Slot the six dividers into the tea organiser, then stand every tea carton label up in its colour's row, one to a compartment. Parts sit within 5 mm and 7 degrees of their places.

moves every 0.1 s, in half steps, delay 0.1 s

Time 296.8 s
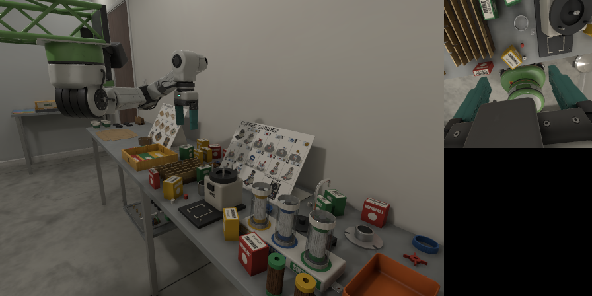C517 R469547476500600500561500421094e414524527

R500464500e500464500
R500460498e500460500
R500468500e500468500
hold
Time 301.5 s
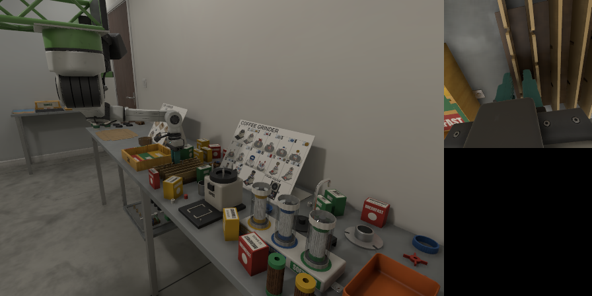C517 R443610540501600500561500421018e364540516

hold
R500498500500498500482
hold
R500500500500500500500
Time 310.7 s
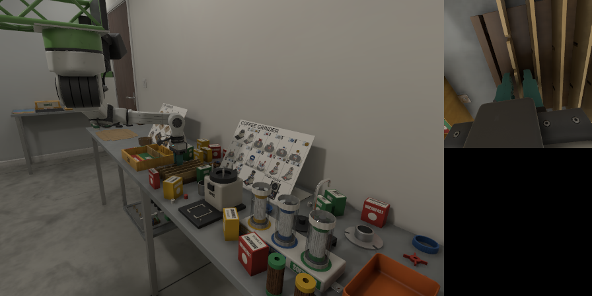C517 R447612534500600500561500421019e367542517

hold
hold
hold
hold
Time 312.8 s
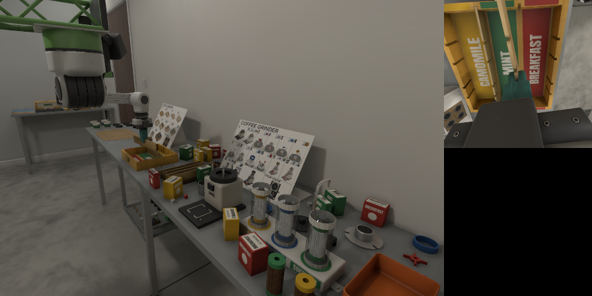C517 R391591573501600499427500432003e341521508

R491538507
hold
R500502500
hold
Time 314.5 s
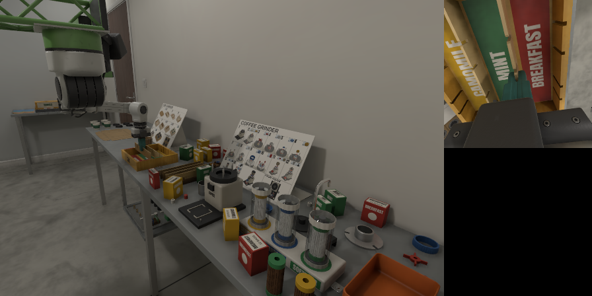C517 R389604574499600500421499438003e343529508

R498532500
R500530500
R500522500
R500512500
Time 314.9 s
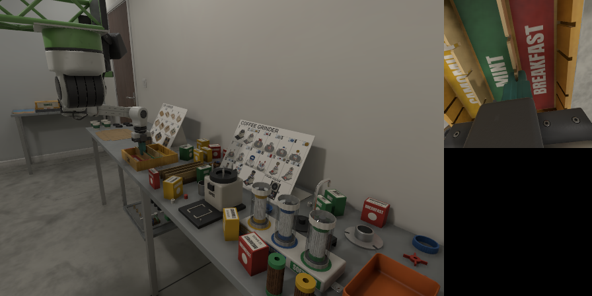C517 R389610574500600500421500438003e344532508

hold
R500502500
hold
hold
R500502500500500500513
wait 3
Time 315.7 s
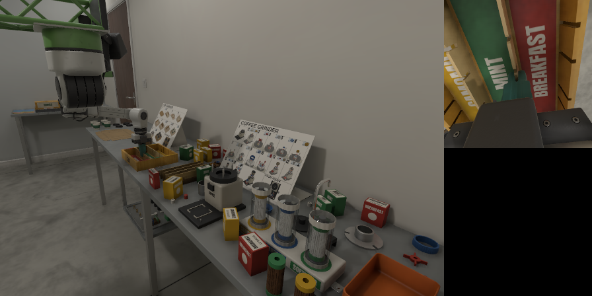C517 R389612574500600500421500438003e344533508

hold
hold
hold
hold
R500472498
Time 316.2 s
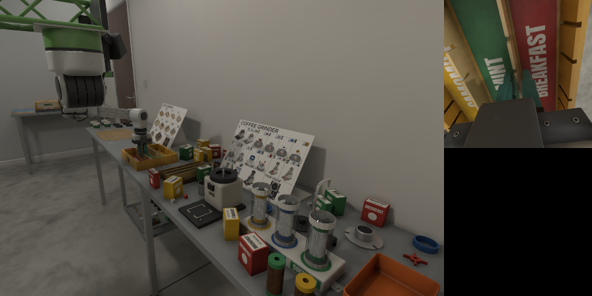C517 R389612575500600500421500438016e344533508

R504444496500498500503
R521426486500484500500
R545428467500468500500e490460503
R575452446500450500500e501472508
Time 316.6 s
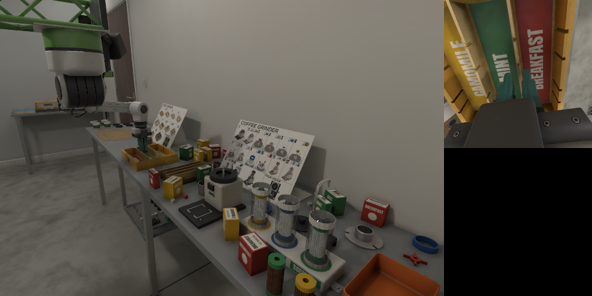C517 R392601572500600500427500432016e342529508

R595482430498434500500
R607498423498426500500
R607500423500424500500
R607500423500424500500e538518522
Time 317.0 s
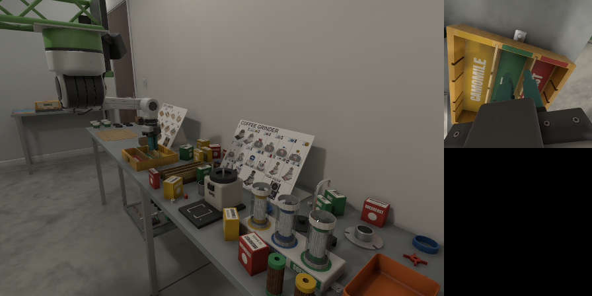C517 R411596558500600500465500406019e344527509

R607500423498424500500e549518527
R607498423498422500500e557522528
R605500423500422500500e563528528
R603500425500426500500e571530527
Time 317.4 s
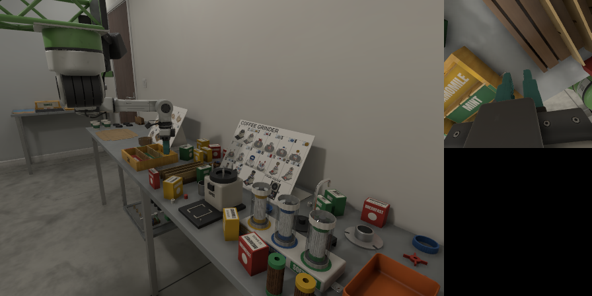C517 R434596541500600500520500402019e354531515

R596504432500432498500e573532523
R569518451500450498500
R539530472500470500500
R515524488
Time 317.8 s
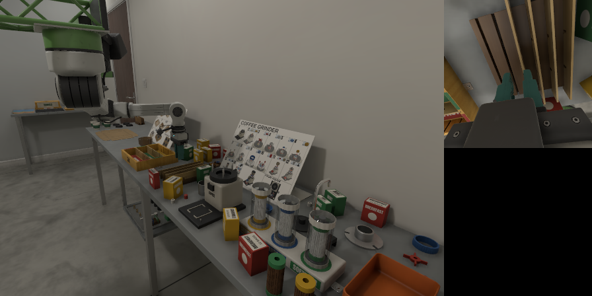C517 R451599529500600500558500419019e368537519

hold
hold
hold
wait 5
R500522502
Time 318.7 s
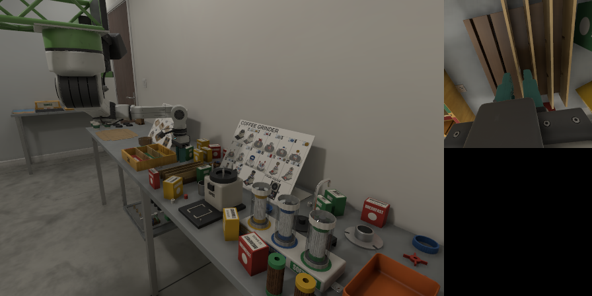C517 R452601528500600500561500420019e370540519

R500542502
R500550500
R498544498
R498528500
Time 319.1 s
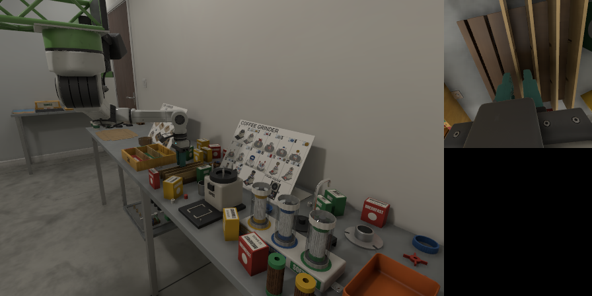C517 R452608528500600500560500420019e370543517

R500510500
hold
R500498500500498500481
hold
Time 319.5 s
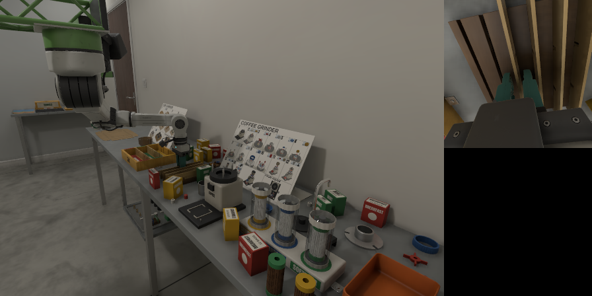C517 R452612528500600500561500420019e371545517

hold
hold
hold
hold
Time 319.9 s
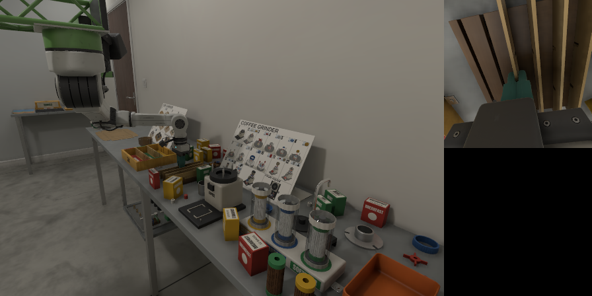C517 R452612528500600500561500421004e370545517

hold
hold
R500472500
R500442500e497466512
R496414502e489452515
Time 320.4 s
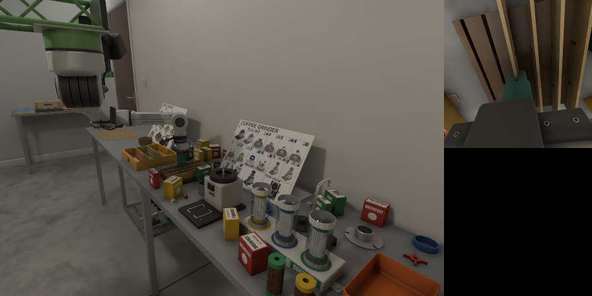C517 R452608528500600500561500421003e370545517

R489402509e487444515
R463416534
R438442561
R417470579
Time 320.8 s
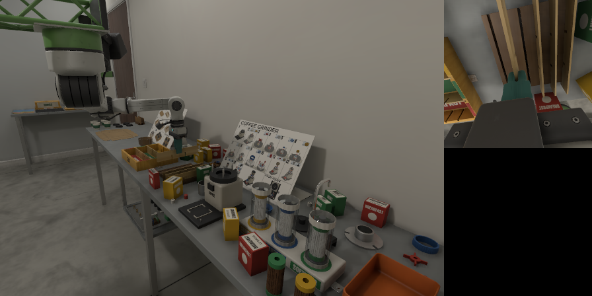C517 R447590533500600500561500421003e367534520

R410490587e446482479
R407500590e450484479
R405500592e456482480
R405500592
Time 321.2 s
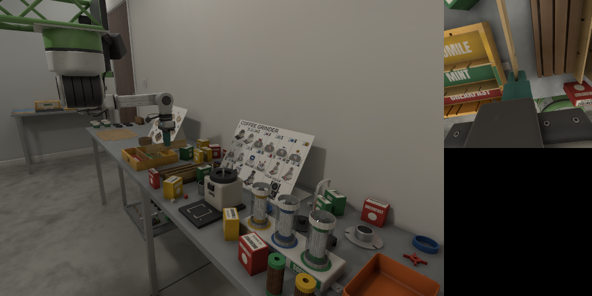C517 R428588552500600499561500421003e355530516

R407500590
R407500590
R407498590e494482501
R405498590
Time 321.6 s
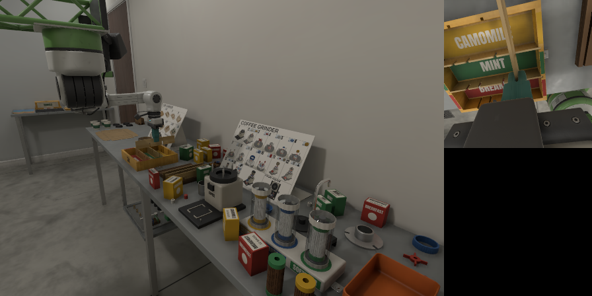C517 R408588571500600499561499421003e350528513

R407502590502498500500
R412514585
R423528576
R451542549
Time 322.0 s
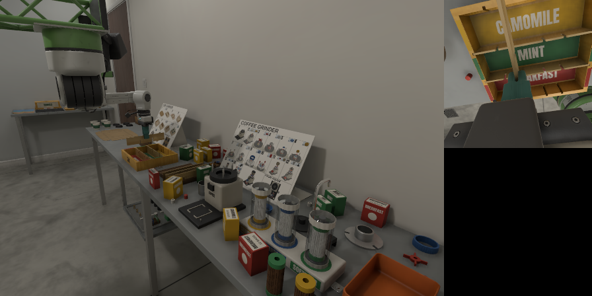C517 R389590590500600499562499422003e353526515

R478548522
R497534508
R500512502
hold
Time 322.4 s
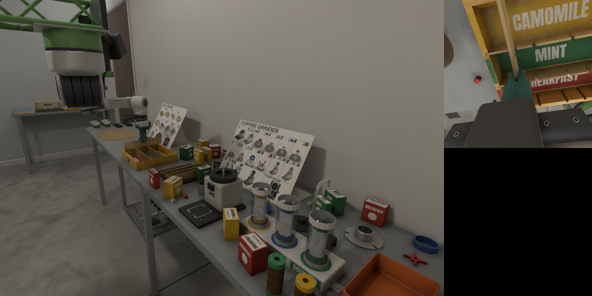C517 R384598595500600500562500421003e358529517

hold
hold
hold
R502500500
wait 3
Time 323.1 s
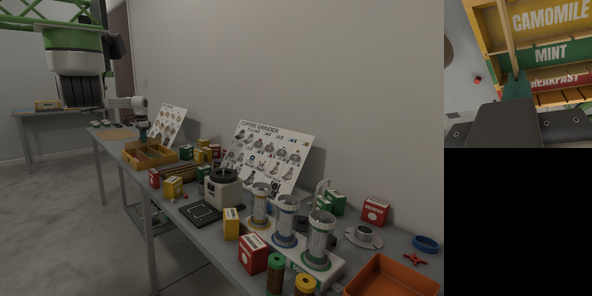C517 R384598595500600500562500421003e358529517

R500506498496500504500
R500512496493500509500
R502514498
R500512500498500504500
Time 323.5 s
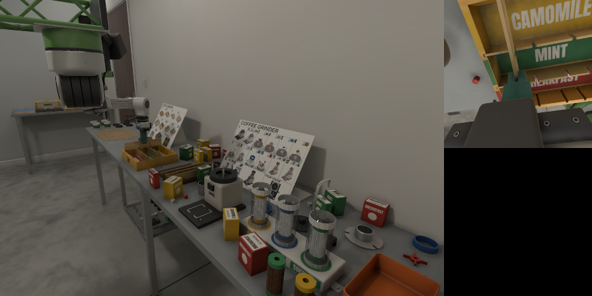C517 R385599594496600497562500421003e360529518

R500510502
R504506502
R504506502502500498500e498498498
R500510500503500494500
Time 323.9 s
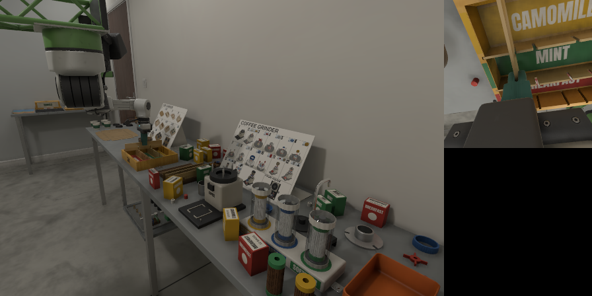C517 R385601595495600497562501421003e362530519

R498512500503500494500
R500516498504500496500
R500522498
R500530498
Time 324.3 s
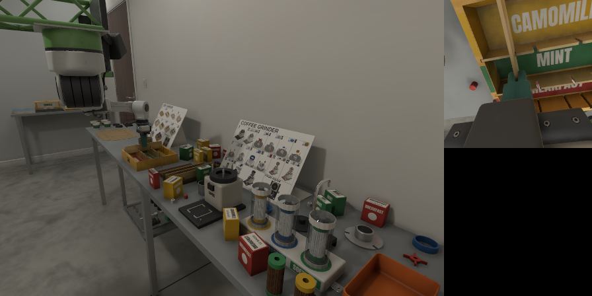C517 R385604595499600500562500421003e360531518

R500532500
R500530500
R500522500
R500514498
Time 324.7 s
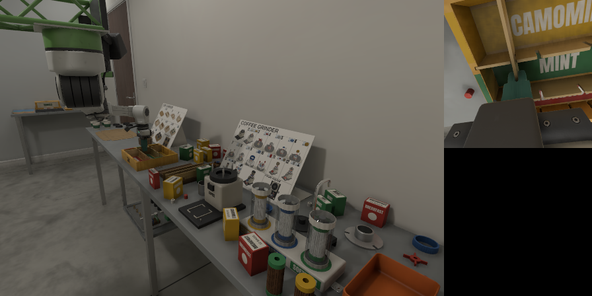C517 R385611595499600499562500421003e362535517

hold
R500502500500500500500
hold
hold
R500502500500500500513
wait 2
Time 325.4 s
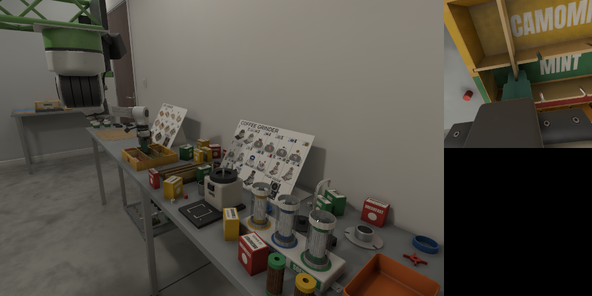C517 R385612595500600500562500421003e362535517

hold
hold
hold
hold
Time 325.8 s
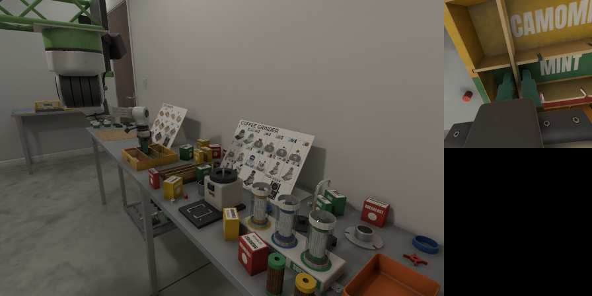C517 R385612595500600500562500421016e362536517

hold
R500474498
R502446496500500500503
R515426484e467462495
R535426466
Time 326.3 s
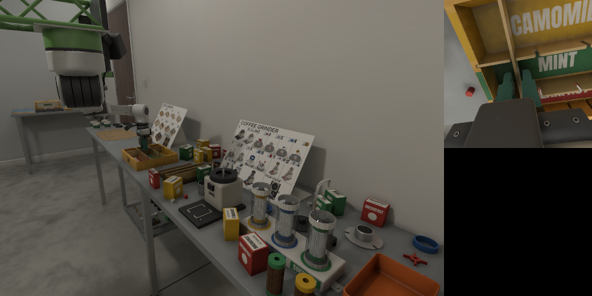C517 R385607594500600500562500421016e360533517

R560450440
R580480420500500500503
R591498410e478512484
R591500408e489510491
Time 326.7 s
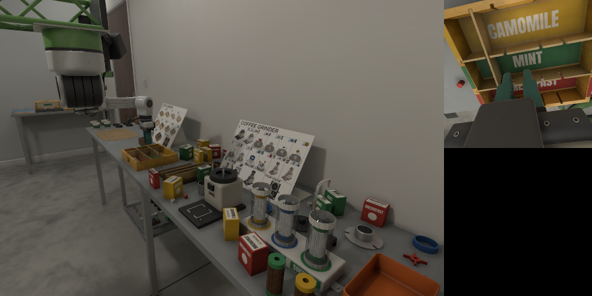C517 R396596583499600501562501421019e352530514

R591500408e498508496
R591502408
R593500410
R593502410498502500500
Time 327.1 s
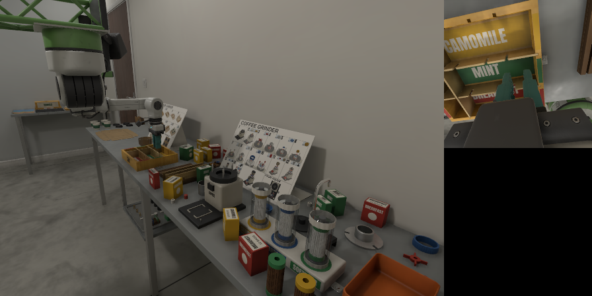C517 R415596564499600501562501421019e351532512

R591500410e532512515
R591500408e538510518
R591500410e546514519
R591500410e554516521
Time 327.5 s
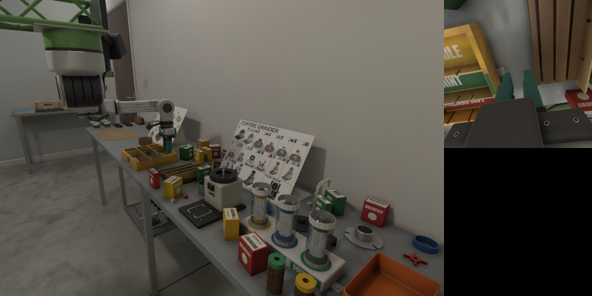C517 R434596544499600501561501421019e357535515

R588500413e564516522
R580504420e562520518
R559518444e545522510
R531530469e526520501
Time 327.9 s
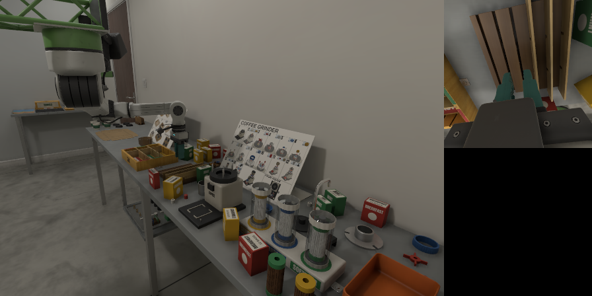C517 R452597526499600500561501421019e370538519

R513524487
hold
hold
hold
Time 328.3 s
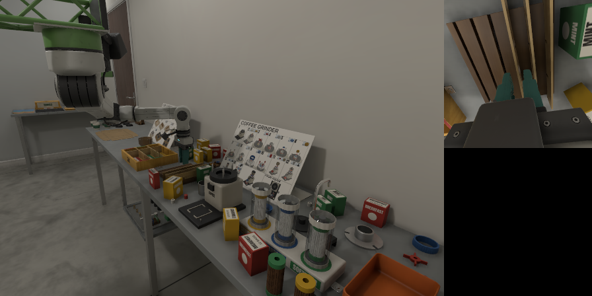C517 R457601522499600500561501421019e375541519

hold
R498520500500500498500
R498542500
R500550500
R500544502
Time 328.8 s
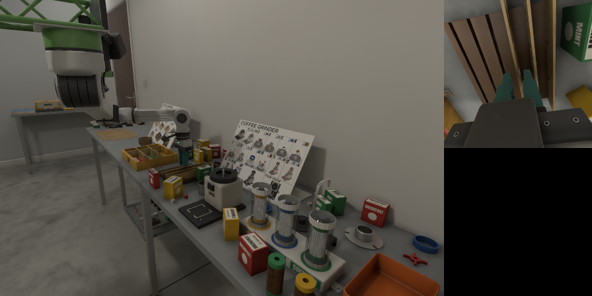C517 R456606522500600500561500421019e374544518

R500526500
hold
R500500500
R500500500500500500481
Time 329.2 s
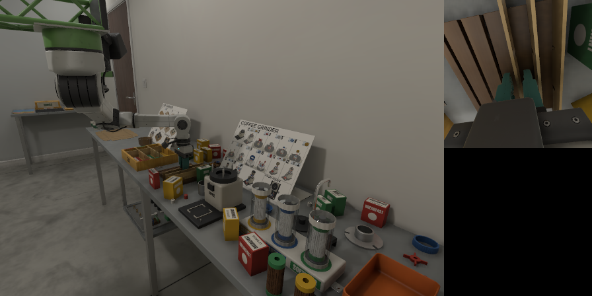C517 R456612522500600500561500421019e374547517

hold
hold
hold
hold
hold
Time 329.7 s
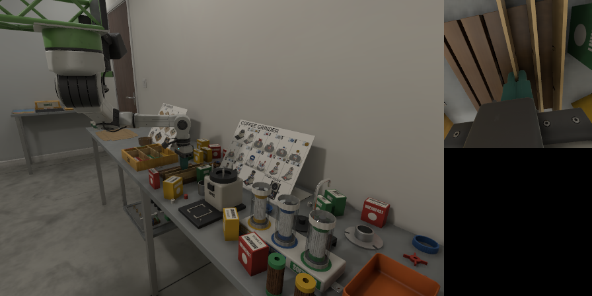C517 R456612522500600500561500421004e374547517

hold
hold
R500472500
R500442500e497468514
R496414502e496452519
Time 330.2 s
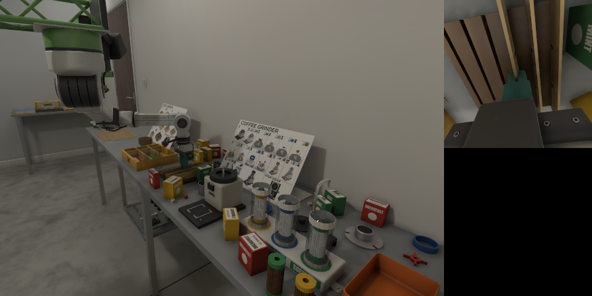C517 R457608522500600500561500421003e374546517

R489402509e492446517
R463414534
R438442559
R417470579
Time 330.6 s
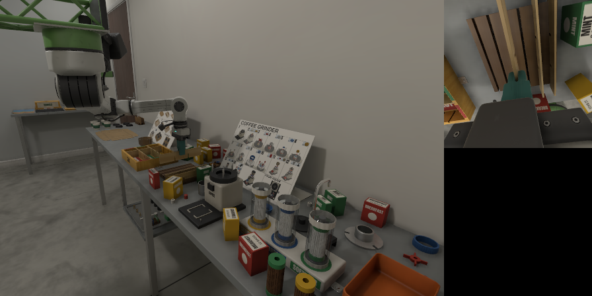C517 R451590527500600500561500421003e371536520

R410490587e431480477
R407500590e439482476
R407500590e447484477
R407500590e458486480
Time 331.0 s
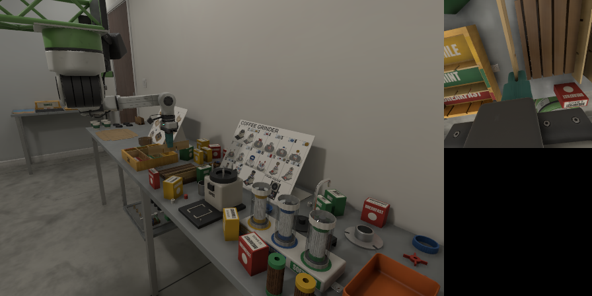C517 R433588545500600499561499421003e357531516

R405500590e466488483
R407500590e475486488
R407500590e483484494
R407498590
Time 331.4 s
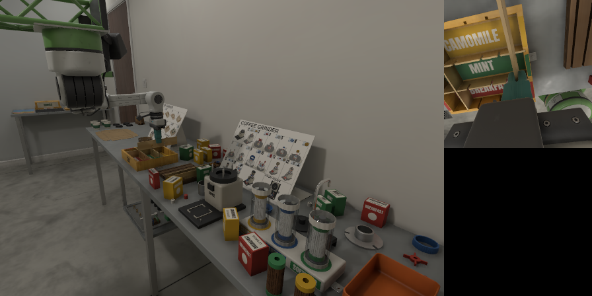C517 R413588565500600499561499421003e350529513

R409500590502498500500
R414514585
R423528576
R451542549
